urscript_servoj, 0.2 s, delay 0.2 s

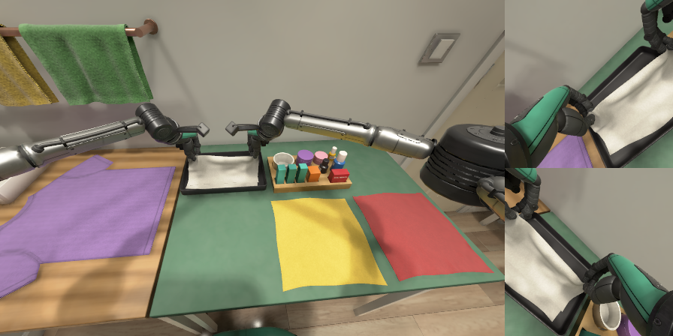R joints 90 31 -91 84 55 -59 53, 629 -64 872, -1 0 -100, 98 18 -1, 0, tips 15 45 122, 23 56 125, 5 54 123, -11 43 56, -22 42 51. L joints 89 41 -90 88 58 -56 46, 631 144 871, -1 1 -100, -99 17 1, 0, tips 17 -46 121, 24 -58 125, 5 -54 124, -10 -43 56, -22 -42 51. Torso joints 228. Base. Head -5 36. Camera 150 -8 1281, 71 -7 -70, -9 -100 1
servoj([1.5668, 0.5340, -1.5836, 1.4700, 0.9573, -1.0325, 0.9197]) # right
rq_move(255) # right
set_thumb([0.015, 0.045, 0.122]) # right
set_index([0.023, 0.056, 0.125]) # right
set_middle([0.005, 0.054, 0.123]) # right
set_ring([-0.011, 0.043, 0.056]) # right
set_little([-0.022, 0.042, 0.051]) # right
servoj([1.5591, 0.7219, -1.5762, 1.5286, 1.0090, -0.9746, 0.8032]) # left
rq_move(255) # left
set_thumb([0.017, -0.046, 0.121]) # left
set_index([0.024, -0.058, 0.125]) # left
set_middle([0.005, -0.054, 0.124]) # left
set_ring([-0.010, -0.043, 0.056]) # left
set_little([-0.022, -0.042, 0.051]) # left
set_torso([0.228])
set_base([0.000, 0.000, 0.0000])
set_head([-0.0874, 0.6296])

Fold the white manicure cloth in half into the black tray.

servoj([1.5420, 0.4796, -1.5807, 1.3500, 0.9641, -0.9832, 0.8663]) # right
set_thumb([0.019, 0.066, 0.111]) # right
set_index([0.021, 0.043, 0.120]) # right
set_middle([0.005, 0.044, 0.118]) # right
set_ring([-0.011, 0.043, 0.055]) # right
set_little([-0.021, 0.041, 0.052]) # right
servoj([1.5347, 0.6640, -1.5744, 1.4156, 1.0165, -0.9298, 0.7580]) # left
set_thumb([0.019, -0.066, 0.111]) # left
set_index([0.021, -0.045, 0.120]) # left
set_middle([0.005, -0.044, 0.119]) # left
set_head([-0.0873, 0.6281])
